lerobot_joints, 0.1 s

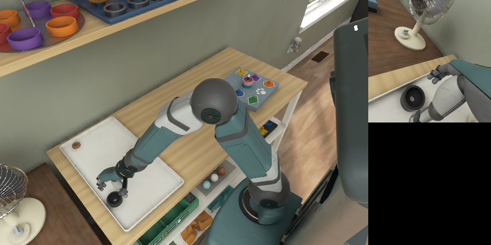R joints -26 25 123 -5 9, 514 245 67, -3 9 -100, 95 32 0, 81, tips 15 -1 125, 24 95 125, 6 95 125. Torso joints 619. Base. Camera 16 422 898, 45 -53 -72, -78 -63 -2
{"j1.pos": -26.1, "j2.pos": 25.1, "j3.pos": 122.7, "j4.pos": -5.2, "j5.pos": 9.2, "grip.pos": 85, "thumb_x.pos": 15.4, "thumb_y.pos": -1.3, "thumb_z.pos": 124.8, "index_x.pos": 24.0, "index_y.pos": 95.2, "index_z.pos": 125.2, "middle_x.pos": 6.3, "middle_y.pos": 94.8, "middle_z.pos": 125.3, "t1.pos": 618.6, "forward.pos": 0.0, "left.pos": 0.0, "turn_left.pos": 0.0}

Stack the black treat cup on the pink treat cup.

{"j1.pos": -27.2, "j2.pos": 26.3, "j3.pos": 121.7, "j4.pos": -5.5, "j5.pos": 9.6, "grip.pos": 85, "thumb_x.pos": 15.5, "thumb_y.pos": -1.2, "thumb_z.pos": 124.8, "index_x.pos": 23.9, "index_y.pos": 95.4, "index_z.pos": 125.2, "middle_x.pos": 6.2, "middle_y.pos": 95.0, "middle_z.pos": 125.3, "t1.pos": 618.6, "forward.pos": 0.1, "left.pos": 0.0, "turn_left.pos": 0.0}
